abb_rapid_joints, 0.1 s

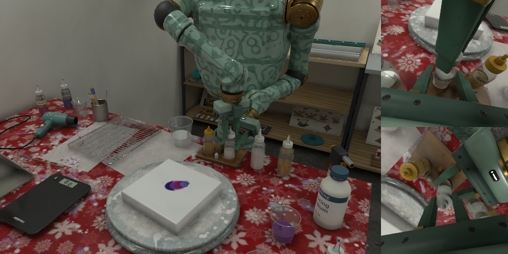R joints 98 -15 -124 78 -97 66 -163, 387 109 120, 0 1 -100, -81 59 0, 29. L joints -23 -1 -19 118 -10 -37 21, 382 110 66, 85 -15 -51, -18 -98 0, 46. Torso joints 364. Base. Camera 1235 415 623, -78 -42 -47, -47 88 -2
T_ROB_R: MoveAbsJ [98.3,-15.2,-124.0,77.6,-97.0,66.1,-162.9], vmax, fine, tool0;
T_ROB_R: g_MoveTo 29.4;
T_ROB_L: MoveAbsJ [-23.1,-0.7,-19.1,118.0,-10.3,-36.8,21.1], vmax, fine, tool0;
T_ROB_L: g_MoveTo 45.8;
Set_torso [363.6];
Set_base [0.0,0.0,0.0];

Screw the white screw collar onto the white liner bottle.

T_ROB_R: MoveAbsJ [96.2,-14.6,-122.8,76.8,-99.9,67.6,-163.3], vmax, fine, tool0;
T_ROB_R: g_MoveTo 0.0;
T_ROB_L: MoveAbsJ [-21.2,-1.1,-18.7,115.0,-10.5,-35.7,21.3], vmax, fine, tool0;
T_ROB_L: g_MoveTo 44.4;
Set_torso [364.4];
